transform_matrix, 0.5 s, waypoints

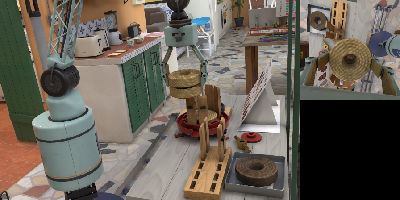R 524 -327 305, -1 -1 -100, -76 65 0, 139. Base. Camera 13 -1497 690, 27 91 -33, 94 -32 -13
matrix: -0.646 -0.763 -0.014 0.524 -0.763 0.646 -0.013 -0.327 0.019 0.002 -1.000 0.305; gripper: 0.139
base: 0.000 0.000 0.000

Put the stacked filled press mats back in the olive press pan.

matrix: -0.643 -0.765 0.011 0.613 -0.765 0.644 0.012 -0.252 -0.016 -0.001 -1.000 0.340; gripper: 0.129
